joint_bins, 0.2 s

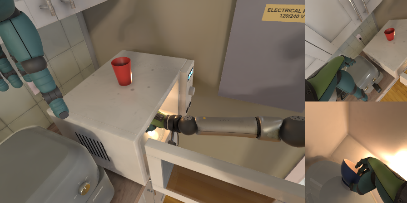R joints 69 -19 -80 34 -13 -11 79, 709 314 54, 51 47 -72, 53 49 70, 39, tips 15 21 125, 21 89 126, 4 61 126, -13 63 122, -28 97 106. L joints 0 128 34 77 107 -92 29, 433 493 502, 0 0 -100, -91 -42 0, 96, tips 15 12 123, 21 -106 124, 4 -106 125, -13 -107 122, -28 -104 102. Camera 200 422 630, 71 -26 -65, -41 -91 -8

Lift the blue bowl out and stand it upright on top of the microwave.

128 128 128 128 128 128 128 93 128 128 128 128 125 128 128 125 128 128 125 128 128 125 130 128 128 128 128 128 128 128 255 128 128 128 128 128 128 128 128 128 128 128 128 128 128 128
